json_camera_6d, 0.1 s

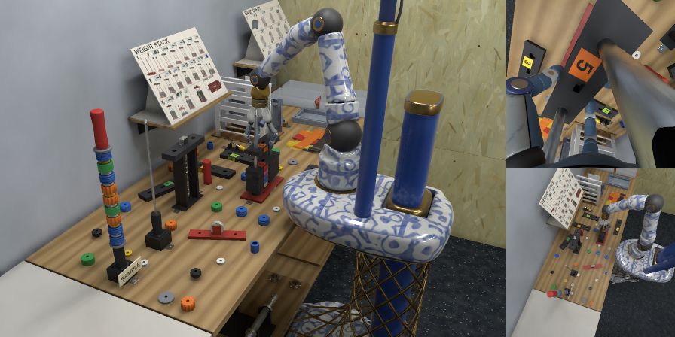R 20 -96 1822, -2 89 46, -91 -21 36, 53, tips 0 -49 147, 19 16 145, -26 15 145. Base. Camera 955, 0 -89 -46
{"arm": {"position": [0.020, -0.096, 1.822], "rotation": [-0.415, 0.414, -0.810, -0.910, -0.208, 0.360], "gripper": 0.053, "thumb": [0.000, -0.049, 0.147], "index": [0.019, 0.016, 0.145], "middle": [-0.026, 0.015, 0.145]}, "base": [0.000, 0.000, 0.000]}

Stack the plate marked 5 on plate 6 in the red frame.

{"arm": {"position": [0.020, -0.070, 1.836], "rotation": [-0.415, 0.418, -0.808, -0.909, -0.209, 0.360], "gripper": 0.039, "thumb": [0.000, -0.014, 0.137], "index": [0.015, -0.007, 0.138], "middle": [-0.023, -0.003, 0.140]}, "base": [0.000, 0.000, 0.000]}
